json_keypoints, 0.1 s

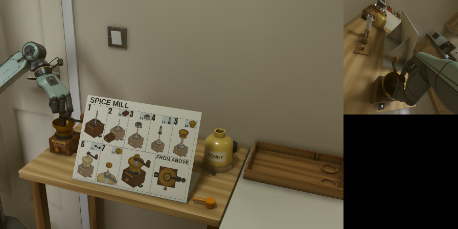R 222 469 149, 3 1 -100, 88 48 3, 12, tips 23 34 129, 23 76 131, 8 54 76, -13 52 67. Base. Camera 1735 482 848, -87 24 -43, 26 97 2
{"arm": {"points": [219.0, 467.9, 268.7, 208.2, 461.7, 148.2, 236.4, 477.0, 149.2], "thumb": [23.2, 33.7, 129.2], "index": [23.5, 76.1, 130.8], "middle": [8.0, 53.7, 76.1], "ring": [-13.4, 52.2, 67.5]}, "base": [0.0, 0.0, 0.000]}

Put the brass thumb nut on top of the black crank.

{"arm": {"points": [220.4, 468.4, 271.5, 209.7, 461.1, 151.1, 237.3, 479.1, 152.1], "thumb": [23.2, 32.7, 129.2], "index": [23.5, 77.1, 130.8], "middle": [8.0, 53.7, 76.0], "ring": [-13.4, 52.3, 67.5]}}
